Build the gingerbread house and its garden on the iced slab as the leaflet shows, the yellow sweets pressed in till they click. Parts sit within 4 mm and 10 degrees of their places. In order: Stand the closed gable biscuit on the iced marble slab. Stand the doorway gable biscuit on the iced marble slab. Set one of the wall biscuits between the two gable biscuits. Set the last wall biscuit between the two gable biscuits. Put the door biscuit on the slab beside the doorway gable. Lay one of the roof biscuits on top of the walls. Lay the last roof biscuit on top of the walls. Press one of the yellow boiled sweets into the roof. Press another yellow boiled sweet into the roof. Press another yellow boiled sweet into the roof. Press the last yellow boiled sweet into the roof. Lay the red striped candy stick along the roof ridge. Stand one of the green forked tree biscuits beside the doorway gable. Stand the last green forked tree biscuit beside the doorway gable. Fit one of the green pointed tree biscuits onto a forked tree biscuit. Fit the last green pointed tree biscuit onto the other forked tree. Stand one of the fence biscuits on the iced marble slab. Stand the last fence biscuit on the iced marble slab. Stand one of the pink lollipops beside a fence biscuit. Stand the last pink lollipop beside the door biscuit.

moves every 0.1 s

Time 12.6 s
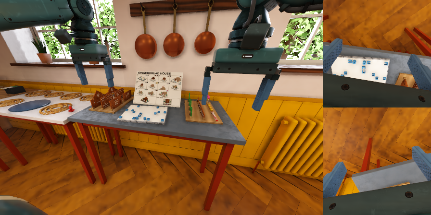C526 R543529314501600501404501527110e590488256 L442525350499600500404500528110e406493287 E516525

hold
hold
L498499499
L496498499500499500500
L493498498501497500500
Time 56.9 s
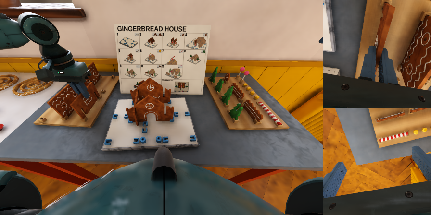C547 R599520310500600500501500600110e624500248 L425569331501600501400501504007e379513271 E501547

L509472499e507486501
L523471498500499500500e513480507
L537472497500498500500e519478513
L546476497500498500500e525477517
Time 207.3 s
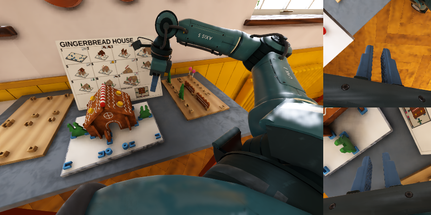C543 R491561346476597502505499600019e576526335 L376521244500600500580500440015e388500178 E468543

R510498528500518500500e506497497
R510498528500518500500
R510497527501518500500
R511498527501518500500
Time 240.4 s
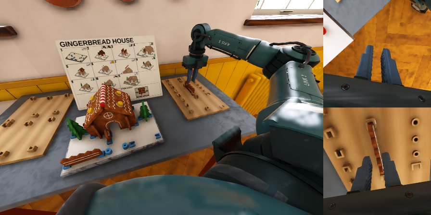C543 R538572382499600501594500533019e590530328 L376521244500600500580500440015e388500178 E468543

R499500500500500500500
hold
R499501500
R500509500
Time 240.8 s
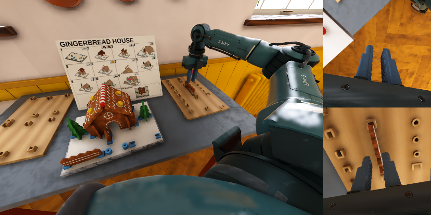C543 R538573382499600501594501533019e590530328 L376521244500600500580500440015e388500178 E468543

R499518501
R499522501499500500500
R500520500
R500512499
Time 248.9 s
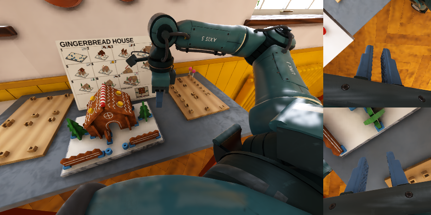C543 R499564328494600504500496600032e574521335 L376521244500600500580500440015e388500178 E468543

R526500543502518502500e531508488
R525500543502518503500
R525499544502518503500
R525500546502518502500
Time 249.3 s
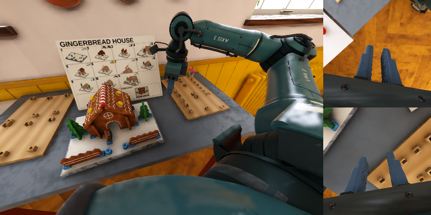C543 R510563348491599508527495596032e586525330 L376521244500600500580500440015e388500178 E468543

R523500546502518502500
R523499546502518503500
R524499546502518503500
R524499546502517503500
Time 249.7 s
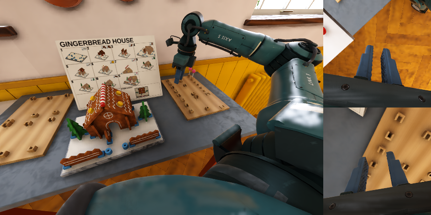C543 R520563369489599513553495585032e590528328 L376521244500600500580500440015e388500178 E468543

R523499547502517503500
R523499547502518503500e498499501
R523499546503518502500e495497503
R523499546503518502500e492497505
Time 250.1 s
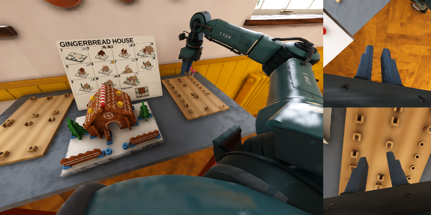C543 R530563390489598518574496567032e589528329 L376521244500600500580500440015e388500178 E468543

R523500546502518503500e488496507
R523499547502517503500
R523499547502517503500
R521500545502517503500
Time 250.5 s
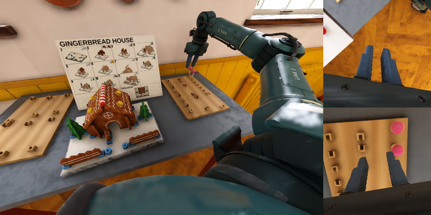C543 R541562410489597522589500545032e582526333 L376521244500600500580500440015e388500178 E468543

R517504538502514502500
R511507528502510501500
R505505515502505500500
R500501506
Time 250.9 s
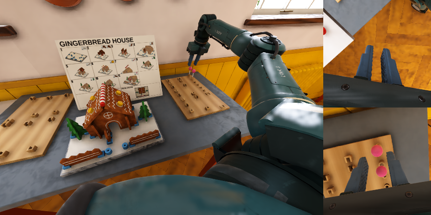C543 R545564420490596525594501533032e573526336 L376521244500600500580500440015e388500178 E468543

hold
hold
hold
hold
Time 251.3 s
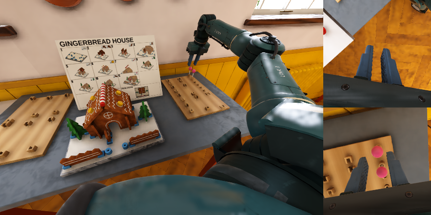C543 R545564421491596525594500534032e573526337 L376521244500600500580500440015e388500178 E468543

R499509503
R498518505500501501500
R497521506
R498518505500500500500
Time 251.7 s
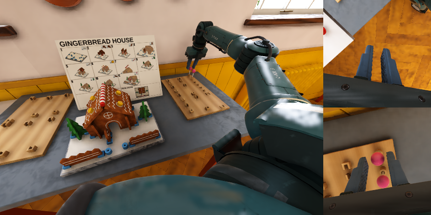C543 R544571423490596525594501533032e572529337 L376521244500600500580500440015e388500178 E468543

R499511503
hold
R500500500
hold
R500500500500500500487
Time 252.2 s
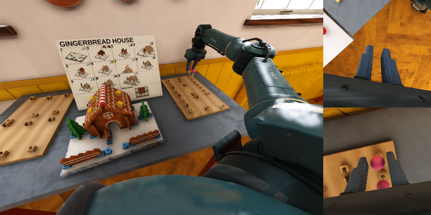C543 R544573423490596525594501533032e571530338 L376521244500600500580500440015e388500178 E468543

hold
hold
hold
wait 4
R500498500
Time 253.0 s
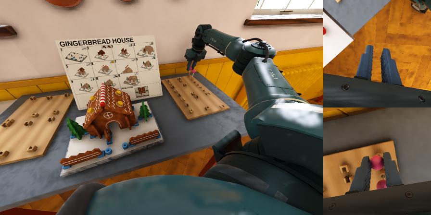C543 R544573423490596525594501533022e571530338 L376521244500600500580500440015e388500178 E468543

R500491500
R500483499
R500478498
R498477494
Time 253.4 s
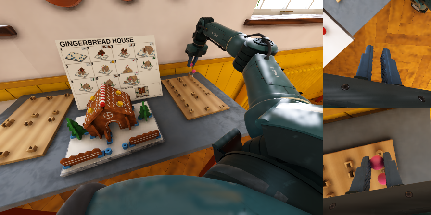C543 R544566423490596525594501533022e570527338 L376521244500600500580500440015e388500178 E468543

R491478481
R485480468
R479486459
R474493455
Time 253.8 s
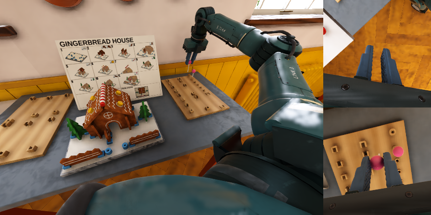C543 R536558408491596526594500533022e580525333 L376521244500600500580500440015e388500178 E468543

R472497455
R472497455e514499492
R472496454499499500500e510496493
R471496454
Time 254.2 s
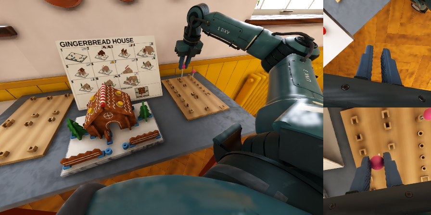C543 R525557387491596526594500534022e587525329 L375521244500600500580500440015e388500178 E468543

R471497454
R472497454
R472496454
R471496454
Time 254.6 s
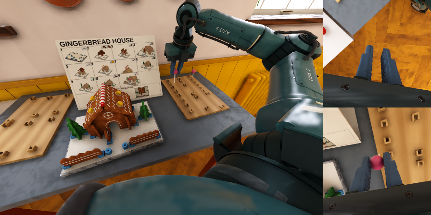C543 R513555367491596526594500534022e587524329 L376521244500600500580500440015e388500178 E468543

R471496454
R471496454499499501500e486488505
R471496455e483485505
R471497455e478483506
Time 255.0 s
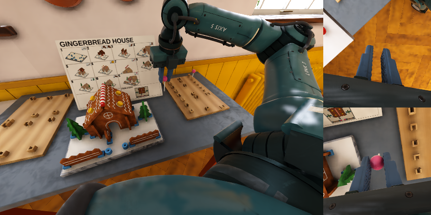C543 R501553347490596526594501534022e581519331 L375521244500600500580500440015e388500178 E468543

R471496455e473484507
R470496455e469483507
R470496456499499500500e464482506
R470496457e461480503
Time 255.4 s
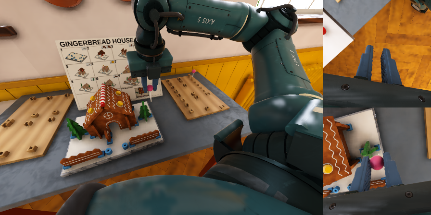C543 R488552327490596525594501535022e567511334 L376521244500600500580500440015e388500178 E468543

R471496456
R473496454
R475499453
R476505455
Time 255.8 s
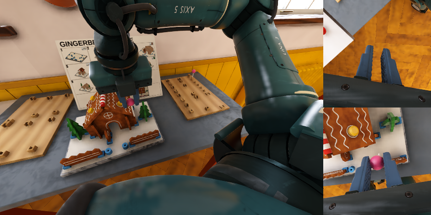C543 R477551306490596525594501535022e549502333 L376521244500600500580500440015e388500178 E468543

R477518461500499500500
R481531468
R488536481e473505499
R495534492e485508502
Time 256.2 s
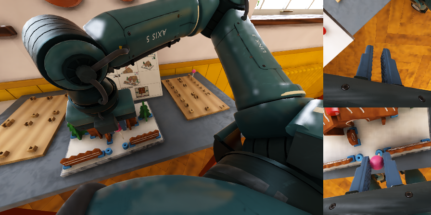C543 R470565295490596525593500536022e532501331 L376521244500600500580500440015e388500178 E468543

R499521497
R500507499
hold
hold
R500501501499500500500
